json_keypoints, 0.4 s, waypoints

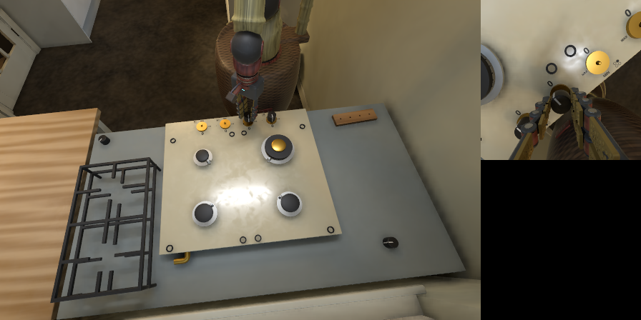R 299 -98 98, -1 1 -100, -70 -71 0, 31. Base. Camera 781 -193 747, -42 5 -91, 18 98 -4
{"arm": {"points": [299.4, -99.1, 217.5, 316.7, -80.0, 97.5, 280.7, -116.4, 97.5]}, "base": [0.0, 0.0, 0.000]}

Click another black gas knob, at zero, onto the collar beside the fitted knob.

{"arm": {"points": [300.0, -99.1, 211.7, 313.9, -83.5, 91.7, 284.8, -113.0, 91.7]}, "base": [0.1, 0.0, 0.000]}
